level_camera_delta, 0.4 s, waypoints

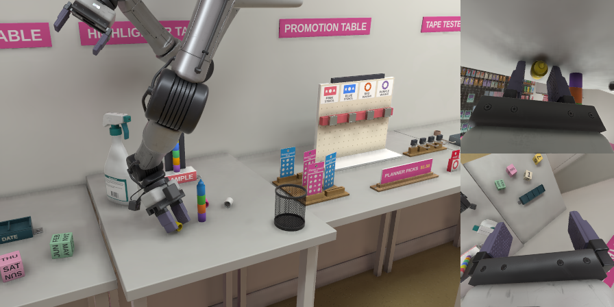R -384 64 1042, -46 72 -51, -83 -56 -5, 94. L -138 514 901, 48 82 -32, 55 0 84, 38. Base. Camera 536, 0 34 94, 100 0 0

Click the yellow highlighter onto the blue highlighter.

L500500500500500500462 B500500500
